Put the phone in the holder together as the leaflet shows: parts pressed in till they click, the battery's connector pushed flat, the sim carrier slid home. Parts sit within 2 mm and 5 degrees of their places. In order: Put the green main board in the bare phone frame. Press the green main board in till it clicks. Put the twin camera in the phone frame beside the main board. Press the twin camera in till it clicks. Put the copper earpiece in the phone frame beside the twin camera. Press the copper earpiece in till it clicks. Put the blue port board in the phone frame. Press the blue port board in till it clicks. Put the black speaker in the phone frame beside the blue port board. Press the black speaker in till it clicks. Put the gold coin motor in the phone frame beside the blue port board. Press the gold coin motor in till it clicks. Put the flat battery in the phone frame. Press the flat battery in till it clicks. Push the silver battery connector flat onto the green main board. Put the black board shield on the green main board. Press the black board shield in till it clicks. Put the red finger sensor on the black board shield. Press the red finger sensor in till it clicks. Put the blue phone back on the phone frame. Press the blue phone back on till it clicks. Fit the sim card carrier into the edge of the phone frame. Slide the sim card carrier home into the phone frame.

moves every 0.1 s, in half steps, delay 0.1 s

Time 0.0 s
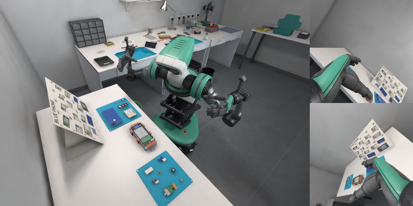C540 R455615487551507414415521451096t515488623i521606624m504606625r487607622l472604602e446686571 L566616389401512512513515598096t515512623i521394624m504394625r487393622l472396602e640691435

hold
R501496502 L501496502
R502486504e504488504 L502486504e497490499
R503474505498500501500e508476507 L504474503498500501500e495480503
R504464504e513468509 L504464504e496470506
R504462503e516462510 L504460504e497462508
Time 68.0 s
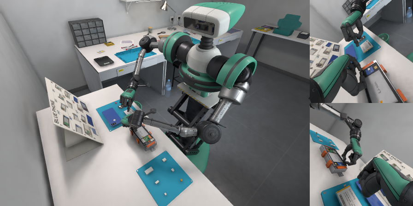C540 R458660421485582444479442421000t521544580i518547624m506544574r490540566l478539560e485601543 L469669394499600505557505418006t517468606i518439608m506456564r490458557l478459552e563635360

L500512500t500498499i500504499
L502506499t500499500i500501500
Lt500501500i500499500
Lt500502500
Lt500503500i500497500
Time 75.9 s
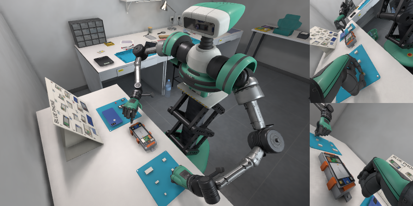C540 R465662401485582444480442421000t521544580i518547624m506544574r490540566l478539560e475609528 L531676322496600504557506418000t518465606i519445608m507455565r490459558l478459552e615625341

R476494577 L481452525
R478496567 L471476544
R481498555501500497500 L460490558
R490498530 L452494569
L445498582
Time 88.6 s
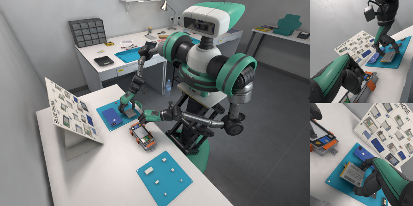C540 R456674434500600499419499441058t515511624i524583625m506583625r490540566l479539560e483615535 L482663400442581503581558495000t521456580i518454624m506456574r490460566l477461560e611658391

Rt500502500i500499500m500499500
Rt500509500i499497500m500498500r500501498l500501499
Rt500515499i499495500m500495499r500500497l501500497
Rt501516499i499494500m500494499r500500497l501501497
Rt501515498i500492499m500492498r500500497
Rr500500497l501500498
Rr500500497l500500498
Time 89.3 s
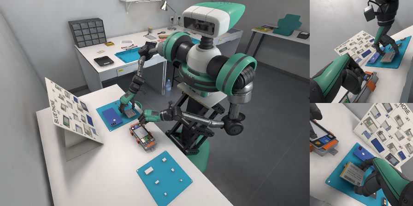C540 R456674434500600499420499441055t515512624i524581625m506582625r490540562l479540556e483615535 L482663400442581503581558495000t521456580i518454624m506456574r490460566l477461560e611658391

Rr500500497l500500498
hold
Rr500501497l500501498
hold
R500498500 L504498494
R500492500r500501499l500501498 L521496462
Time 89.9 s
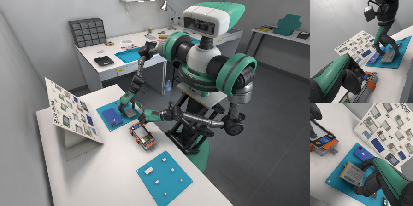C540 R456674434500600499419499441055t515512624i524581625m506581625r490541557l478541552e483615535 L482663400442581503581558495000t521456580i518454624m506456574r490460566l477461560e611658391

R500480500 L542492427
R502458499 L551490411
R504438494r499501499 L551490407
R512438471504502503500 L551490407
R524454445506502504500e477548438 L551488409
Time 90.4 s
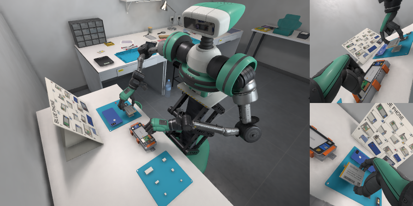C540 R456664433500600499419499441055t515512624i524581625m506581625r490542556l478542551e482612535 L493661379441581503581559495000t521456580i518454624m506456574r490460566l477461560e623651374

R534476422507500505500 L551490409e555424427
R542490409508500507500 L548492413e550418434
R546496405510502506500 L530496444499498498500e528444457
R545496403511502508500 Le508478485
R546498405509502509500
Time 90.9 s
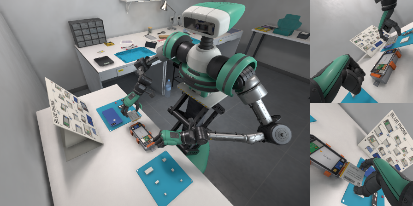C540 R466659411494600507419500442055t515512624i524581625m506581625r490542556l478542551e477629509 L504659360442581502581558495000t521456580i518454624m506456574r490460566l477461560e636631356

R545500408508500507500
R538512420507500505500
R529520438504500504500
R517516467
R505504488500500500500
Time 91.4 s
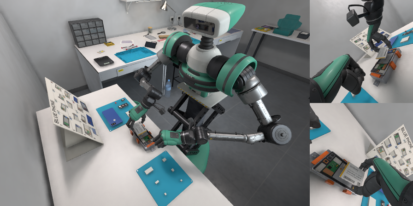C540 R476662391489598514418499442055t515512624i524581625m506581625r490542556l478542551e480635480 L504659360442581502581558495000t521456580i518454624m506456574r490460566l477461560e636631356

R500500500500500500500t502516498r500501500
hold
hold
hold
hold
R503506501497498499500
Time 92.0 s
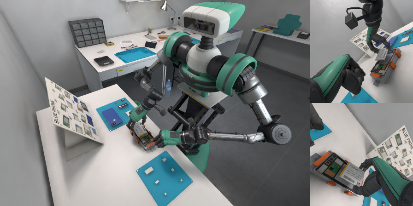C540 R476662391489598514418499442054t516512624i524581625m506581625r490543556l478542551e480635479 L504659361442581502581558495000t521456580i518454624m506456574r490460566l477461560e636631356

R505512502496498497500
R507516501497498495500
R507516501497498495500
R504514500
R500510500t500512499i499494500m500495499
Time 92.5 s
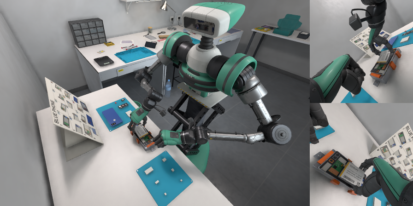C540 R478666391492599512419500441054t516512624i524581625m506581625r490543556l478542551e481636481 L504659361442581502581558495000t521456580i518454624m506456574r490460566l477461560e636631356

Rt500504500i500498500m500498500
Rt500499500i500501500m500501500
R501500502t500499500i500501500m500501500
Rt500499500i500502500m500502500
Rt500498500i500502500m500502500
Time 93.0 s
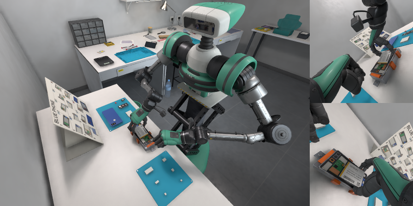C540 R478667391492599512419500441058t516510624i524583625m507583625r490543556l478542551e481637481 L504659361442581502581558495000t521456580i518454624m506456574r490460566l477461560e636631356

Rt500495500i500505500m500505500r500499501l500499501
Rt500496500i500504500m500504500r500500503
Rm500502500r500499504l500499504
Rt499500500r500497504
Rr500498505l501499506
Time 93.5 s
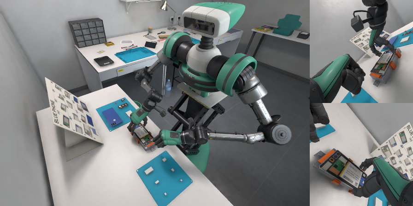C540 R478667391492599512419500441067t516506624i524588625m507587625r490542560l478540553e481637481 L504659361442581502581558495000t521456580i518454624m506456574r490460566l477461560e636631356

Rr500500504l501499504
Rr500501503l501499504
Rr500500502
hold
Rr500500501
Rr500500501
R500494500
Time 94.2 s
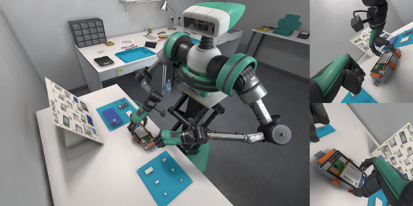C540 R478667391492599512419500441067t515506624i524588625m507587625r490541566l479539560e481637481 L504659361442581502581558495000t521456580i518454624m506456574r490460566l477461560e636631356

R500462500e487486493
R500434500e483478484
R500450500
R500482500
hold
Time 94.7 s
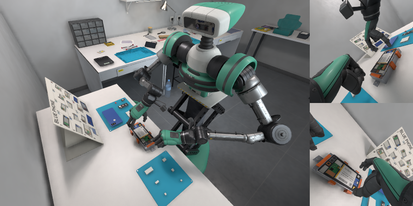C540 R478658391492599512419500441067t515506624i524588625m507587625r490540566l479539560e479634479 L504659361442581502581558495000t521456580i518454624m506456574r490460566l477461560e636631356

L500498500
hold
Rt500498500i499503500m499495499
Rt500492501i496509501m498478490
Rt500486500i493514500m499464473
Rt500485498i493513498m500466460
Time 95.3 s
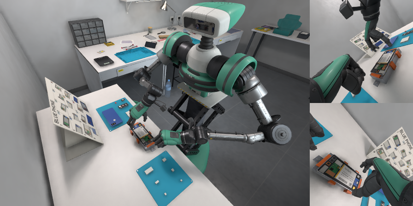C540 R478658391492599512419500441068t515500625i521595626m506571618r490540566l479539560e479634479 L504659361442581502581558495000t521456580i518454624m506456574r490460566l477461560e636631356

Rm499481464
Rm500493482
Rm501498493
Rm501500495
Rm501500496
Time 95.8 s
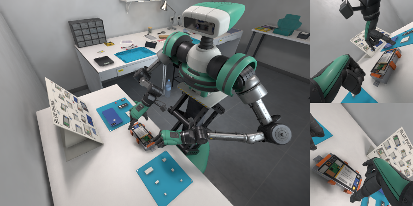C540 R478658391492599512419500441072t515488623i516605624m506543577r490540566l479539560e479634479 L504659361442581502581558495000t521456580i518454624m506456574r490460566l477461560e636631356

hold
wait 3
R488500522499484498500t500508502i499497501 L478502527
R478504540498468496500t500514501i499492501 L454502555
R470506551498462496500t500515499i499488501 L440500568
R470504551498462496500t500511495i500488499 L442500567
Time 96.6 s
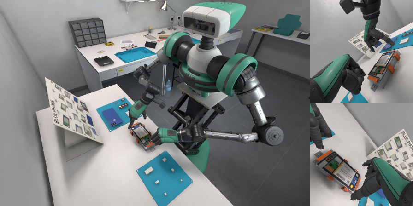C540 R476658395492599511427501432062t515496625i515601625m506544574r490540566l479539560e477633487 L499659366442581503581558495000t521456580i518454624m506456574r490460566l477461560e631639361

R472506550498462496500t500510489i500488491 L445504564
R473506549497462495500t501511484i501487483 L449506559
R473506549497462495500t501510488i501490485 L456510554501502502500
R473506549498462496500t500505493i501491492 L463516546
R473506548498462496500t500502498i501497498 L478510527
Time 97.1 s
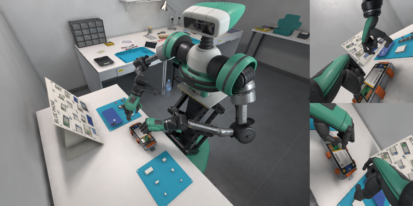C540 R468660408492600506455501411030t516516609i516578610m506544574r490540566l479539560e475625511 L485661382442581503581558495000t521456580i518454624m506456574r490460566l477461560e615653375

R473506548498462496500t501504499i501496499 L494504510
R472506550498462496500t501507499i501495499m500500499r500500499l500500499
R472506550499462494500t500501500i500498500m499500500r500499500l501500500
R473506549499462494500t500503499i500496499m500500499r500500499
R473506548498462496500t500509497i501490496m500500497r500500498l500501498
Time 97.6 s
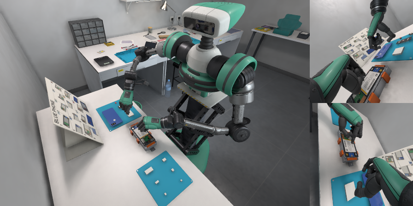C540 R460661421494600501489501401020t517522606i517571607m506544574r490540566l479539559e477613528 L482662386442581503581558495000t521456580i518454624m506456574r490460566l477461560e612655378

R473508548498462496500t500499500i500500501m500500501r500500501l500501500
R473510548497462495500t500497501i499505502m500500502r500500501l500500501
R473510548497460495500m500500502
R473510549498460496500
R473514549498460496500
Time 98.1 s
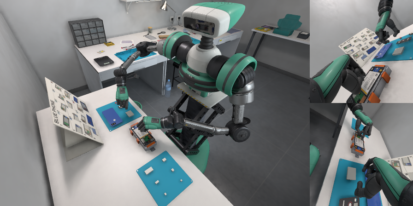C540 R452663434497600497523498403020t517522606i517571608m506544574r490540566l479539560e479607534 L482662386442581503581558495000t521456580i518454624m506456574r490460566l477461560e612655378

R471516548498462496500
R473518548500462496500
R475516544500464496500
R485508528499476498500
R494502510
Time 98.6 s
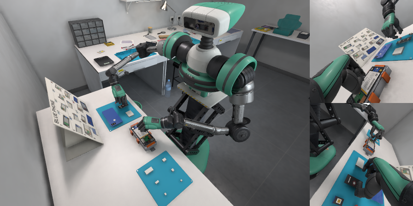C540 R445667447502600496555495417021t517522606i517572608m506544574r490540566l479539560e478609532 L482662386442581503581558495000t521456580i518454624m506456574r490460566l477461560e612655378

hold
hold
hold
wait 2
L502516499
L502532499
